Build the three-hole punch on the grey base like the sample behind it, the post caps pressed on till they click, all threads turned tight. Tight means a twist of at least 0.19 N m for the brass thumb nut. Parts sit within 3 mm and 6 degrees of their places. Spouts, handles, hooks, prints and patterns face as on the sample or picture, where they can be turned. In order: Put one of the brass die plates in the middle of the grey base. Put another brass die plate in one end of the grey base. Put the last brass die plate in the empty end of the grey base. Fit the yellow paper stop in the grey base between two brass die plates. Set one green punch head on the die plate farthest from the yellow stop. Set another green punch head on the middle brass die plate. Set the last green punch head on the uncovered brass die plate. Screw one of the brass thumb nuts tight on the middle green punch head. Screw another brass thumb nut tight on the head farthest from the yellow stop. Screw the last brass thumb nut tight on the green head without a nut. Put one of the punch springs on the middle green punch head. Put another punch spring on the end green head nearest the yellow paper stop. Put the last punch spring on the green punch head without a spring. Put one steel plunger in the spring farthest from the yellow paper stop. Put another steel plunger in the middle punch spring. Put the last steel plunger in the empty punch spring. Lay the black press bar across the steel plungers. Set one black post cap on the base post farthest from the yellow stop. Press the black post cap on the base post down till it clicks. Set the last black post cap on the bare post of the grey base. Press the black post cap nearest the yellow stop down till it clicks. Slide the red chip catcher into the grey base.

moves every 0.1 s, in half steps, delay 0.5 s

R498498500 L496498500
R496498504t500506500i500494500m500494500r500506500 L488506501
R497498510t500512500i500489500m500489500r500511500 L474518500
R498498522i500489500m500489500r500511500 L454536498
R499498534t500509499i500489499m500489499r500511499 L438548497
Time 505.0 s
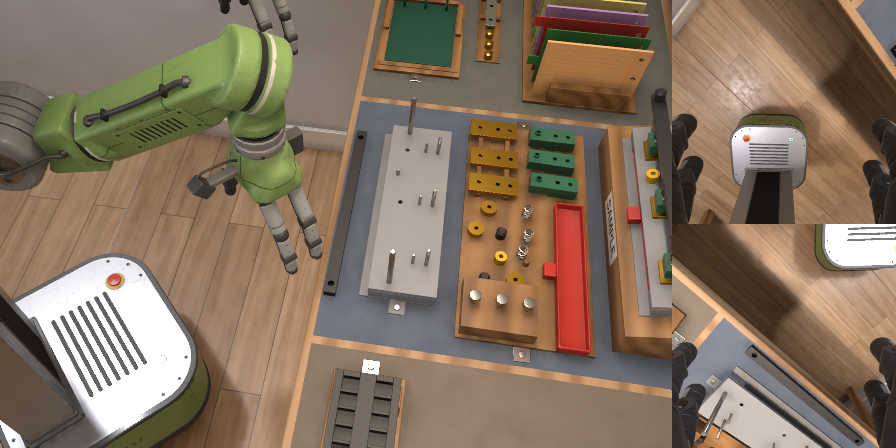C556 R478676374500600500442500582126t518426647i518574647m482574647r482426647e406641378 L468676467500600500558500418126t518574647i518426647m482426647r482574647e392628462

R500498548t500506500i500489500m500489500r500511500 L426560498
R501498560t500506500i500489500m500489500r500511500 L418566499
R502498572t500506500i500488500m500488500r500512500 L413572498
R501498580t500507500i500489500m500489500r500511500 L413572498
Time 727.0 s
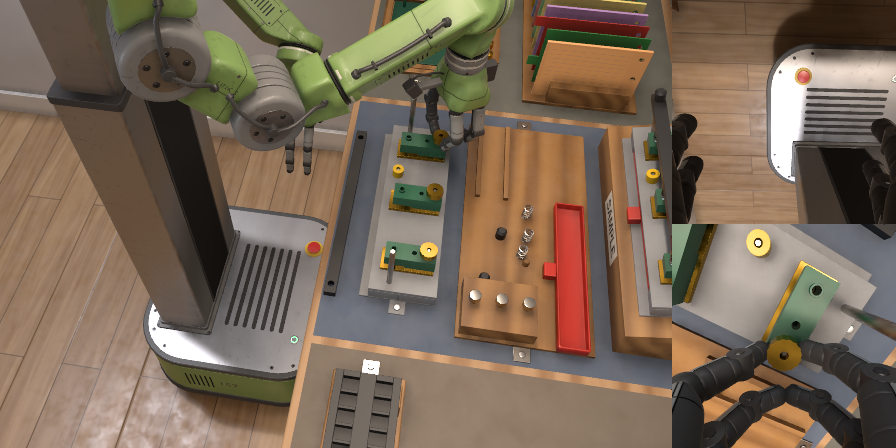C556 R545700430500600500485500599018t518483646i518518646m482506642r482495641e475658406 L482772490500600500483500401126t518574647i518426647m482426647r482574647e435655518

R485498487500624500500t500511496i500484494m500497499r500503499
R483498491500624500500t500510496i500486495m500498499r500501500
R482500496498624500500t500509497i500487496m500499500r500500501
R482500500500614500500t500506498i500492498m500499500r500501500
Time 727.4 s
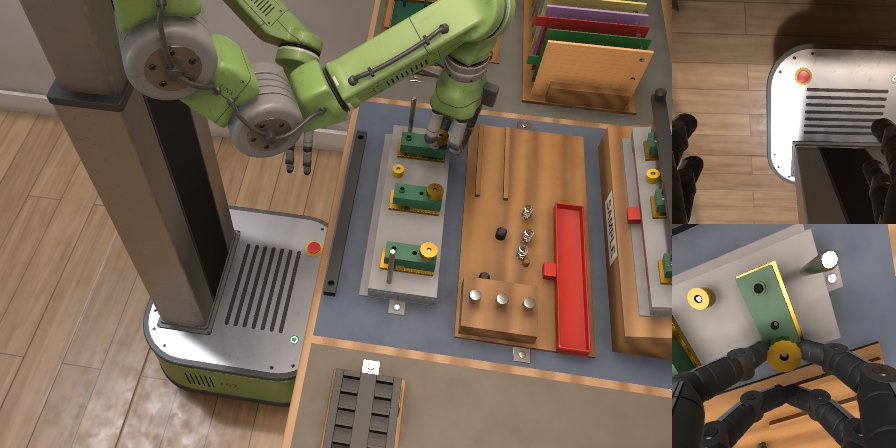C556 R544699426500600500566500575019t518483647i518518646m482507642r482495642e474660405 L482772490500600500483500401126t518574647i518426647m482426647r482574647e435655518

R486500499500580500500t500502500i500498500r500501500
R492500499500546500500t500499500i500501500m500500499r500500499
Rm500501499r500499499
Rt500499499i500502499m500502499r500498499
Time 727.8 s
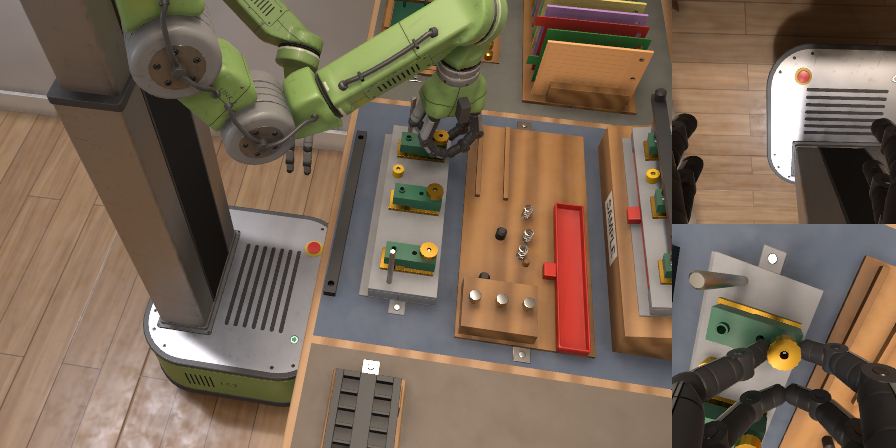C556 R541699425500600500600500497019t518483647i518518646m482507643r482494643e471662404 L482772490500600500483500401126t518574647i518426647m482426647r482574647e435655518

R498500498500500500500t500498499i500502499m500503500r500497500
Rt500495500i500506500m500509502r500490502
Rt500495500i500504500m500511503r500488503
R500498500t500498500i500502500m500511503r500488503
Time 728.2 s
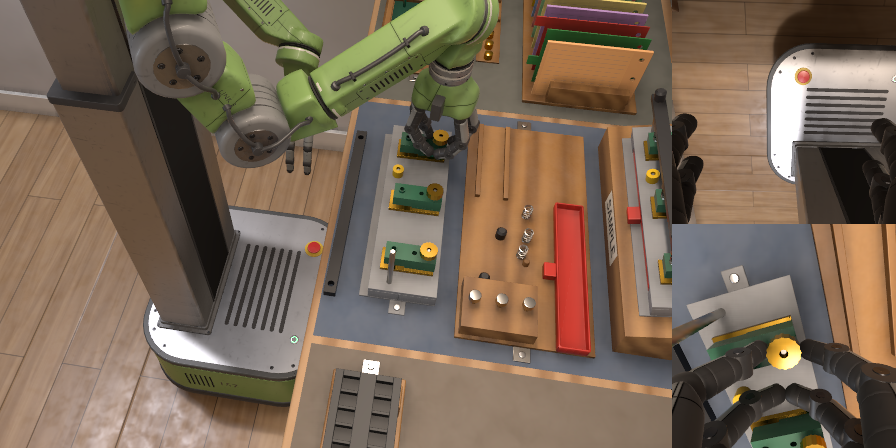C556 R539699425500600500591500458023t518481647i518520647m482508643r482493643e470663404 L482772490500600500483500401126t518574647i518426647m482426647r482574647e435655518

R502498500500490500500r500492502
R504500498500464500500m500505501r500495501
R508500497500434500500r500497501
R514500499500406500500m500502501
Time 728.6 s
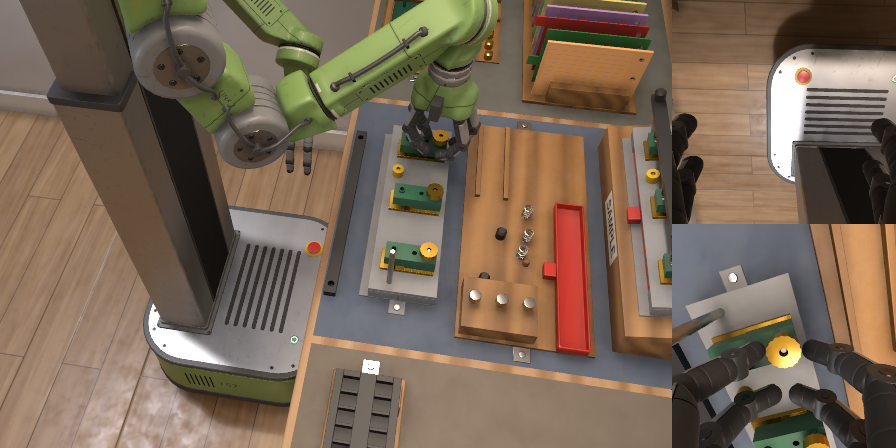C556 R539699425500600500591500458031t518477647i518524647m482515644r482486644e470663404 L482772490500600500483500401126t518574647i518426647m482426647r482574647e435655518

R516498501500388500500
R516500503500378500500
R515500507500376500500
R513498511500376500500
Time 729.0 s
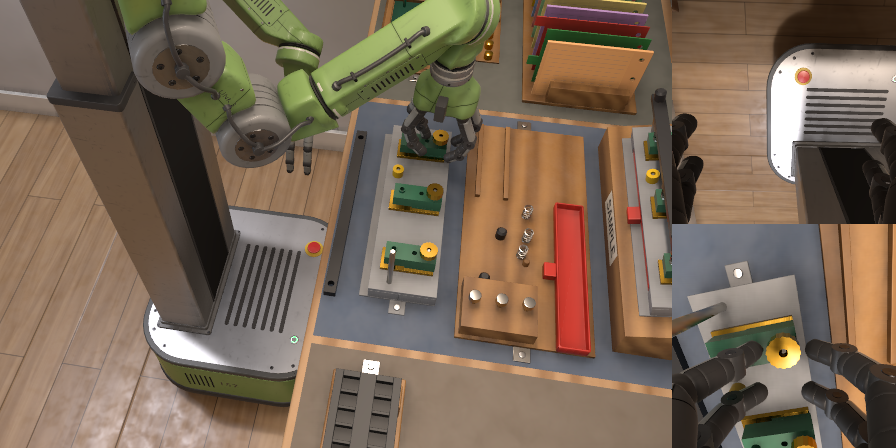C556 R540699425500600500598500481032t518477647i518524646m482522646r482478646e471663404 L482772490500600500483500401126t518574647i518426647m482426647r482574647e435655518

R511498515500376500500
R508500517500376500500e505482506 Le500502500
R504500518500376500500t500504500i500497500m500496500r500504500
R497498516502378500500t500505500i500495500m500495500r500505500
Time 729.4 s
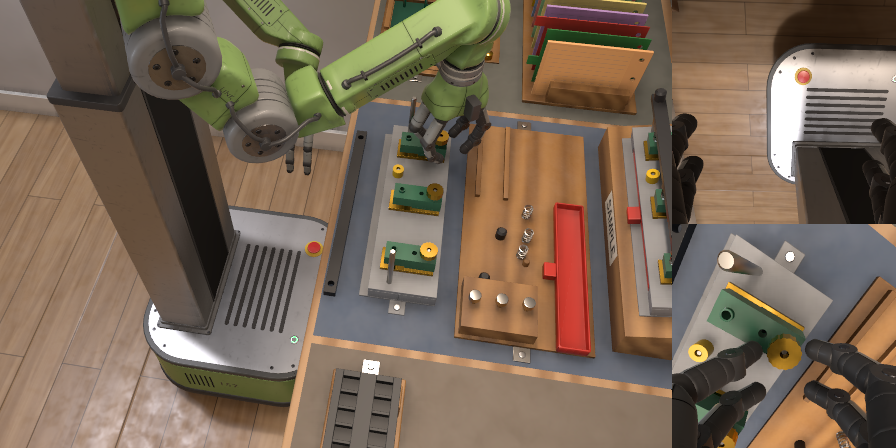C556 R543700426500600500580500560032t518477647i518524646m482524647r482477646e473661405 L482772490500600500483500401126t518574647i518426647m482426647r482574647e435655518

R495498514502388500500t500505500m500495500
R495500510500420500500t500505500i500495500m500495500r500505500
R496498504500464498500t500501500i500495500m500496500
R500500498500516498500t500506498i500491497m500491497r500508497
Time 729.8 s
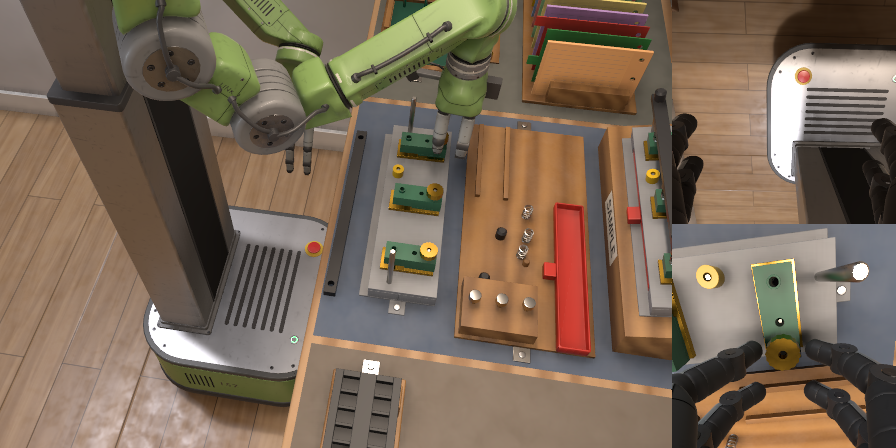C556 R545700429500600500504500600030t518477647i518524646m482523647r482477646e475657406 L482772490500600500483500401126t518574647i518426647m482426647r482574647e435655518

R503500490500562500500t500515493i500479491m500480491r500519491
R503500484500596500500t500521490i500473486m500474486r500525487
R500498482500616500500t500516493i500479491m500485493r500515493
R496498482500622500500t500517493i500476490m500488495r500512495
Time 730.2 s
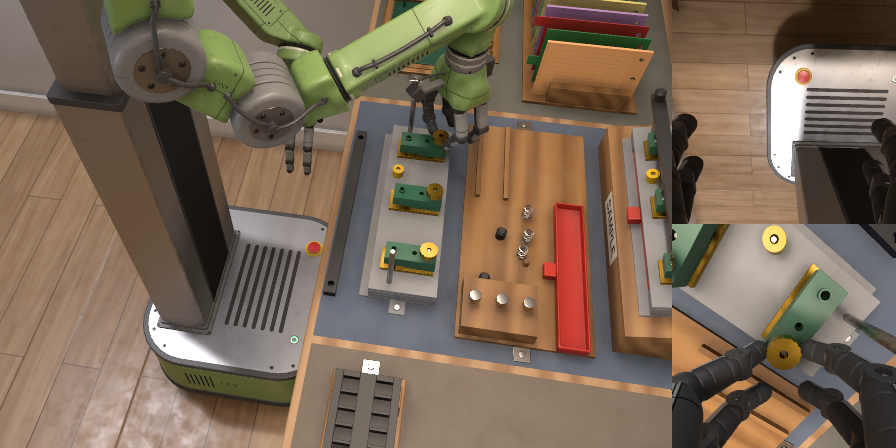C556 R545699431500600500449500586022t518481647i518520647m482517647r482483647e475656406 L482772490500600500483500401126t518574647i518426647m482426647r482574647e435655518

R492498481500624500500i500477491m500489496r500511496
R488498483500624500500t500516494i500478491m500490495r500510496
R487498485500624500500t500514495i500479492m500491496r500509497
R485498489500622500500t500512496i500481493m500493497r500507497
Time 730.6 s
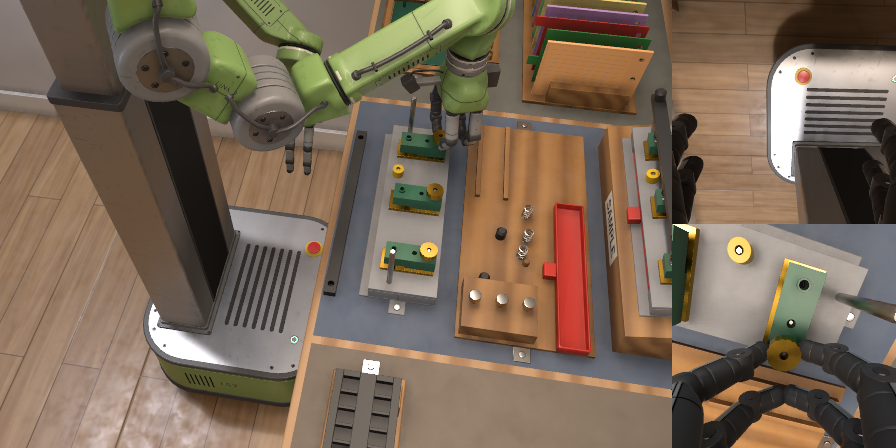C556 R545700429500600500506500600018t518483646i518517646m482505642r482494641e475658406 L482772490500600500483500401126t518574647i518426647m482426647r482574647e435655518

R483498493500624500500t501511496i500483494m500495498r500505498
R482500496500624500500t501510497i500486495m500498499r500502499
R482500500500612500500t500507498i500491497m500498499
R486498501500580500500t499502500i500498500m500499500r500501500
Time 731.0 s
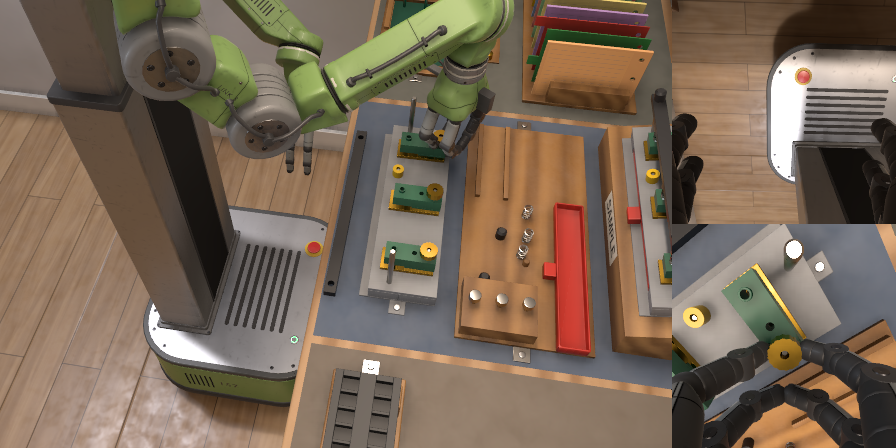C556 R543700426500600500581500558019t518484646i518518646m482506643r482494643e473660404 L482772490500600500483500401126t518574647i518426647m482426647r482574647e435655518

R492500501500544500500t499500500i500501500m500500499r500499500
R496500498500518500500t500499500i500501500m500501500
Rt500498499i500502500m500502500r500498500
Rt500498499i500502500m500503500r500498500
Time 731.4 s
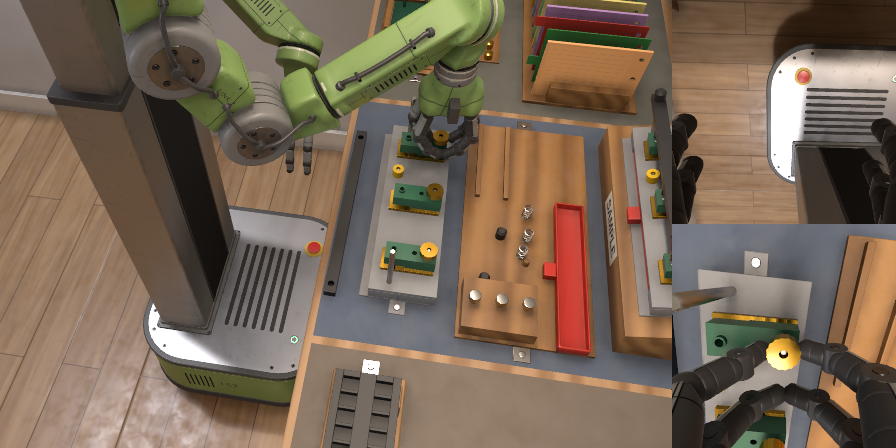C556 R540699425500600500597500477019t519482647i518518646m482507643r482494643e470663404 L482772490500600500483500401126t518574647i518426647m482426647r482574647e435655518

Rt500494499i500505499m500510501r500490501
Rt500496499m500512502r500488502
Rt501498500i500502500m500512503r500488503
R500500500500492500500r500492502
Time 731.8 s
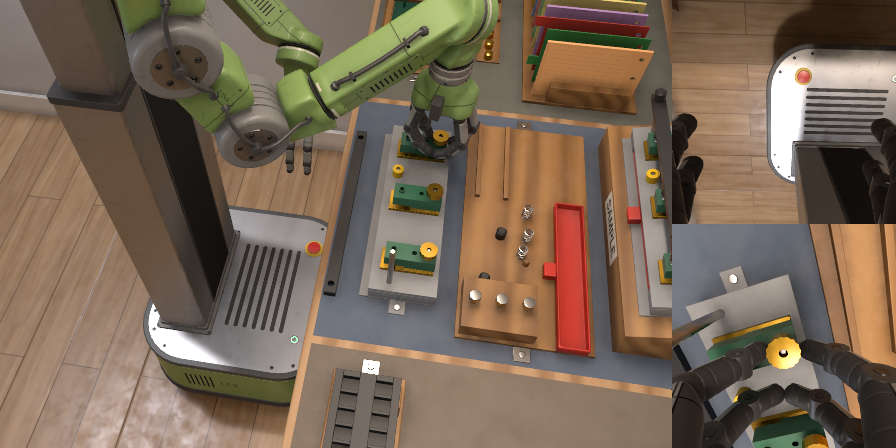C556 R539699425500600500591500458023t518481647i518520647m482508643r482492643e470663404 L482772490500600500483500401126t518574647i518426647m482426647r482574647e435655518

R504500498500464500500m500505501
R510500497500434500500r500497501
R514498499500406500500
R516498501500386500500
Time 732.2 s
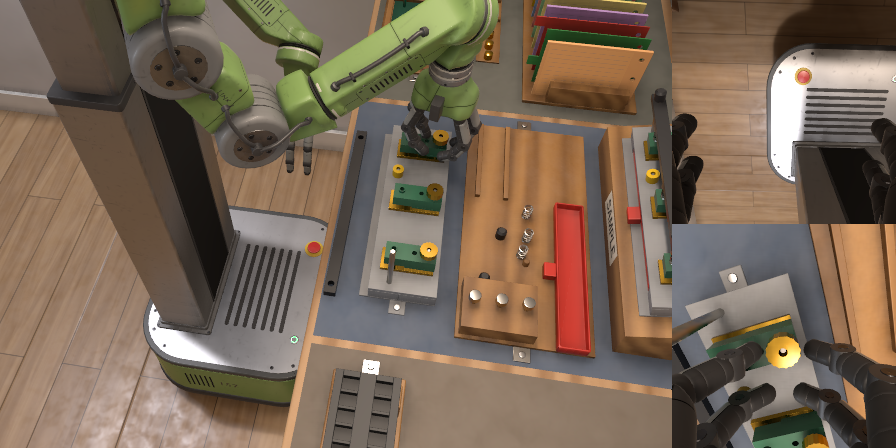C556 R539699425500600500591500458032t518476646i518524646m482518645r482482645e470663404 L482772490500600500483500401126t518574647i518426647m482426647r482574647e435655518

R516498503500378500500
R515500507500376500500
R513500511500376500500
R511500515500376500500
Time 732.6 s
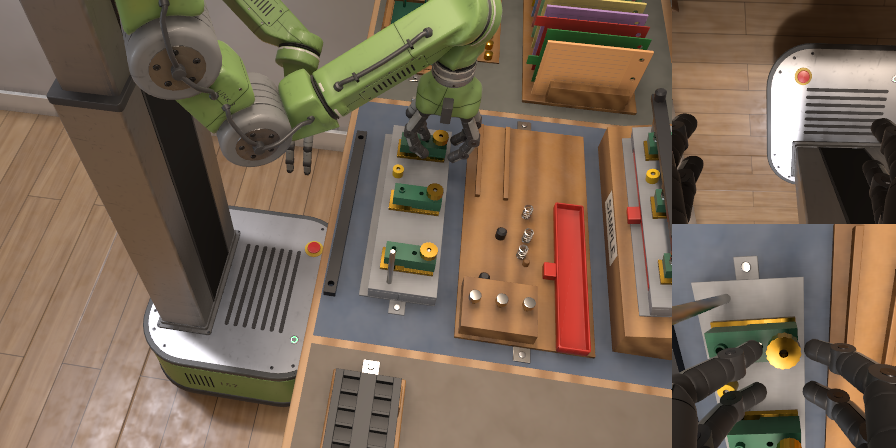C556 R541700425500600500600500499031t519477646i518523647m482523646r482477647e471662404 L482772490500600500483500401126t518574647i518426647m482426647r482574647e435655518

R508498517500376500500
R502498518502378500500t500504500i500496500m500497501r500504500
R497498516502378500500t500505500i500495500m500496501r500505500
R495500516500388500500i500495500r500506500
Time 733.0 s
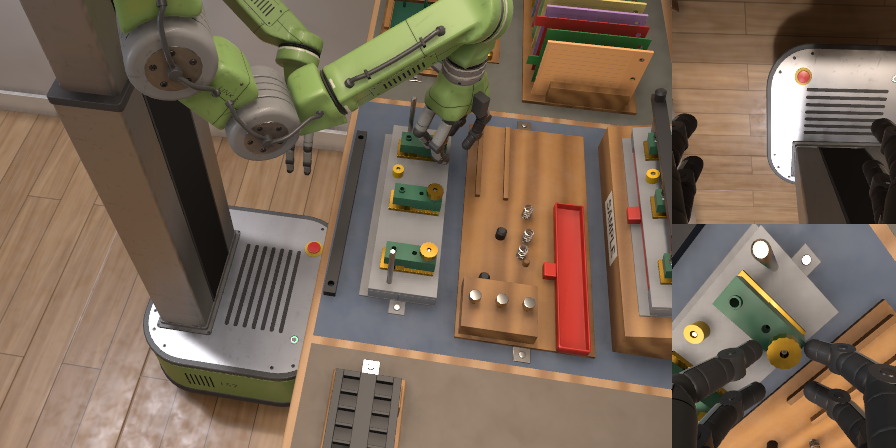C556 R544700426500600500565500576031t519477646i518523647m482523646r482477647e474660405 L482772490500600500483500401126t518574647i518426647m482426647r482574647e435655518

R495498510500420498500t500505500i500495500m500494500r500505500
R496500504t500507497i500489496m500489496r500511496
R500500496500516500500t500518492i500475488m500475488r500524488
R503500490500560500500t500524487i500465480m500468481r500532481
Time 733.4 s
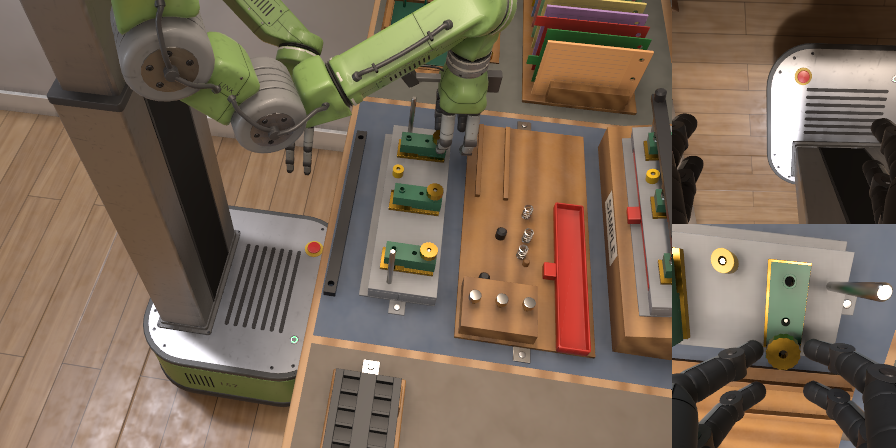C556 R545699430499600500483500598025t519480647i518521647m482522647r482479647e475657406 L482772490500600500483500401126t518574647i518426647m482426647r482574647e435655518

R505498486500596500500t500521491i500470485m500479489r500520489
R502498482500616500500m500484492r500516492
R498496482500622500500i500471486m500485493r500515493
R494498480500624500500t499519492i500472487r500514493
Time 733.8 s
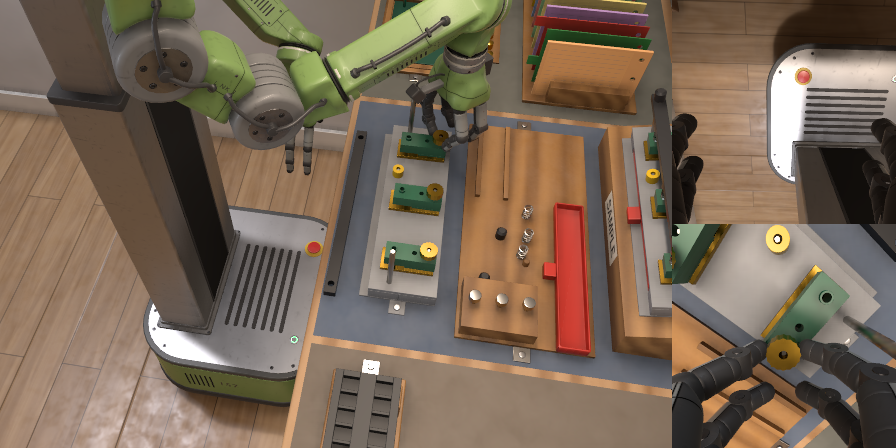C556 R545700431500600500454500589019t519482646i518517646m482510643r482491643e475657406 L482772490500600500483500401126t518574647i518426647m482426647r482574647e435655518

R492498483500626500500t499518493i500474488m500487494r500513494
R489498485500626500500t500516494i500475490m500489495r500511495
R485498487498624500500t500515494i500477490m500491496r500509496
R483498489498624500500t500514495i500479492m500492497r500508497
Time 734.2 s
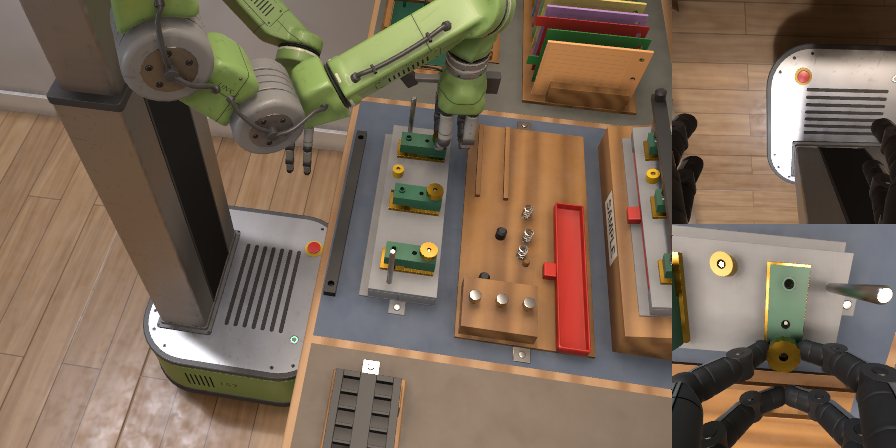C556 R545700428500600500527500596018t519483646i518517646m482506641r482495641e475659405 L482772490500600500483500401126t518574647i518426647m482426647r482574647e435655518

R481498494500624500500t500512496i500481493m500494498r500505498
R482498498500612500500t500508497i500488495m500496498r500504498
R486500499500580500500t500502499i500497499m500499499r500501499
R492500499500546500500t500500499i500501500m500500499r500500499
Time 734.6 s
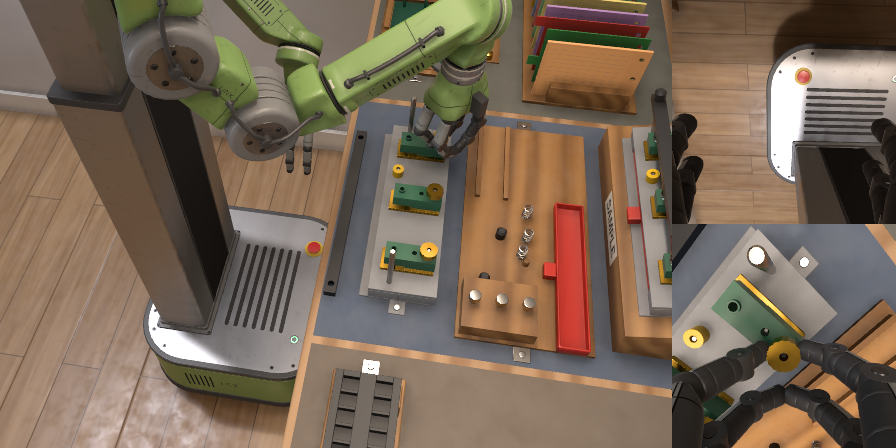C556 R542700425500600500592500540018t519483646i518518646m482506642r482495642e473661404 L482772490500600500483500401126t518574647i518426647m482426647r482574647e435655518

R496500496500518500500t500499500i500501500m500501500r500499500
Rt500499500i500502500m500502500r500498500
R498500498500500500500t500498500i500502500m500502500r500498500
Rt500495499i500505499m500509501r500491501
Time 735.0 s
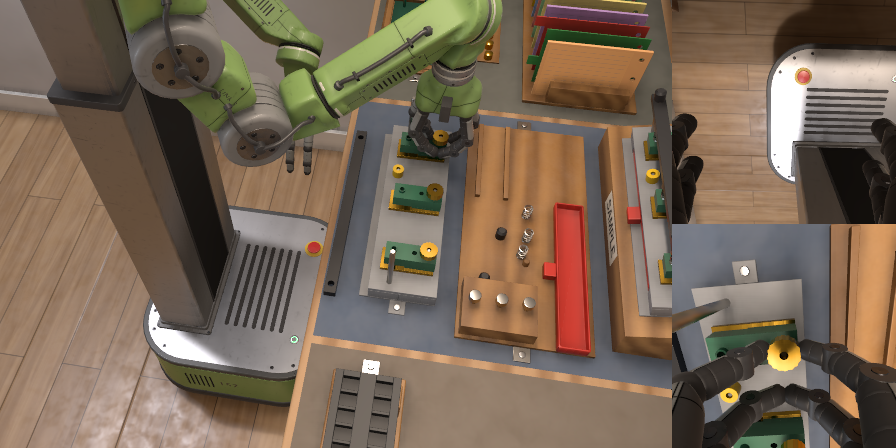C556 R539700425500600500594500465020t519482647i518518647m482507643r482494642e470663404 L482772490500600500483500401126t518574647i518426647m482426647r482574647e435655518

Ri500504500m500511503r500488503
Rt500497500i500502500m500512503r500488503
R500498500500492500500t500500501m500508503r500491503
R504498498500464500500m500505502
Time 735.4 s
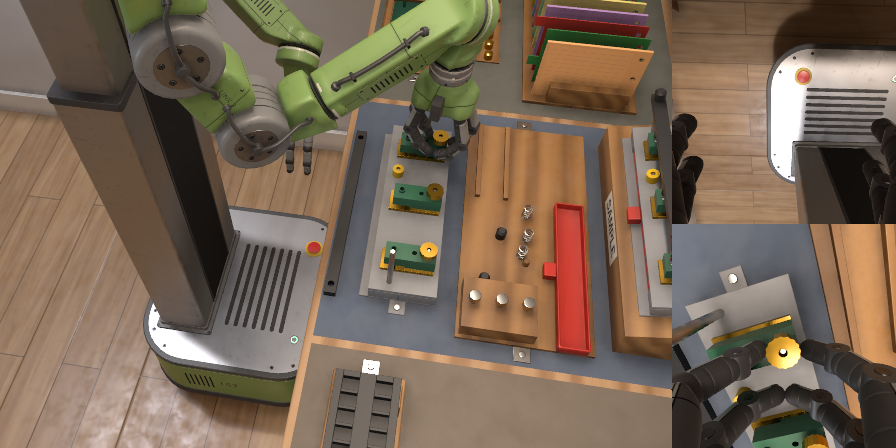C556 R539700425500600500591500458024t519480647i518520647m482509643r482492642e470663404 L482772490500600500483500401126t518574647i518426647m482426647r482574647e435655518

R508500497500434500500m500503501r500497501
R514500497500404500500
R516500501500386500500
R516500505500378500500
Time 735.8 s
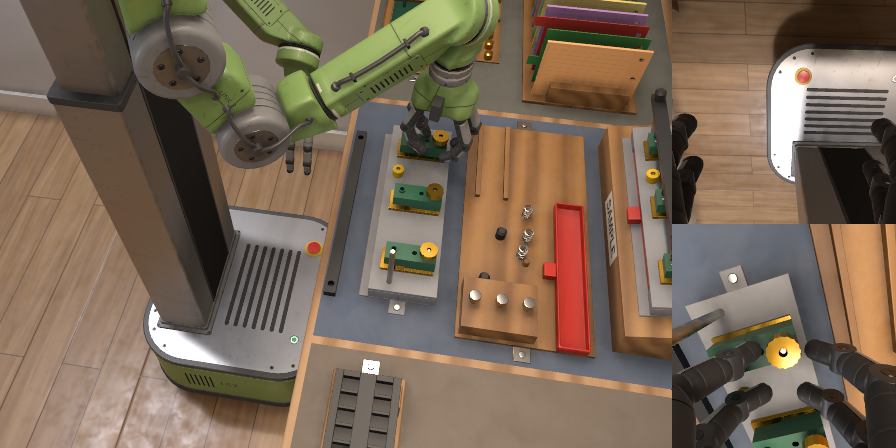C556 R539699425500600500591500460032t519476646i518524647m482520646r482480645e470663404 L482772490500600500483500401126t518574647i518426647m482426647r482574647e435655518

R517500507500378500500r500499500
R513498511500376500500
R509498513500376500500
R506498518502378500500e504482504 Le500502500
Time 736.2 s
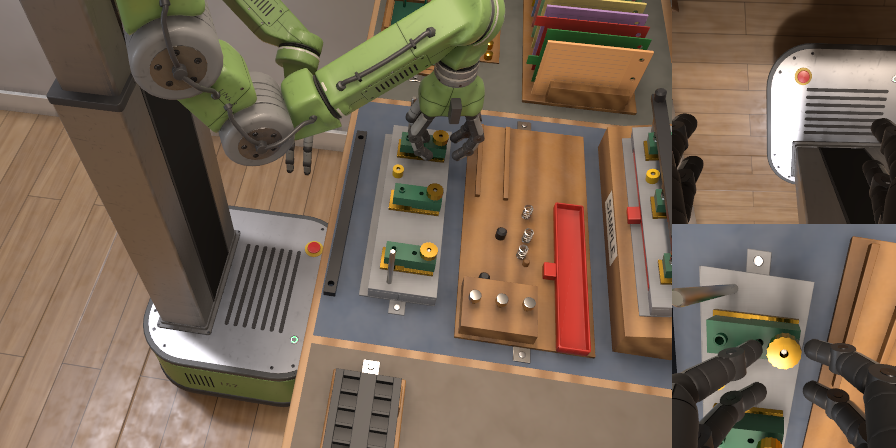C556 R542700425500600500598500521031t519477647i518523647m482523647r482477646e472662404 L482772490500600500483500401126t518574647i518426647m482426647r482574647e435655518

R504500518502378500500t500505499i500496500m500496500r500503500
R500498518500376498500t500506499i500495500m500495500r500504500
R495498514500388498500t500506500i500495500m500495500
R495500510500420500500t500504500i500495500m500495500r500504500
